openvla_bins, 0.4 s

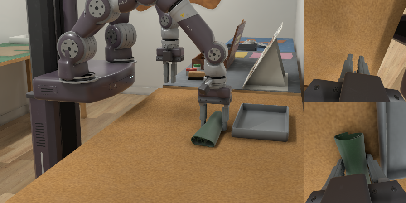R 191 72 1308, 1 97 25, 94 7 -32, 56. L 68 -84 1615, 1 97 25, -95 -7 30, 15. Base. Camera 413, -1 -97 -25

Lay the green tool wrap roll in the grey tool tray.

128 128 128 128 128 128 136 128 128 128 128 128 128 42 128 128 128
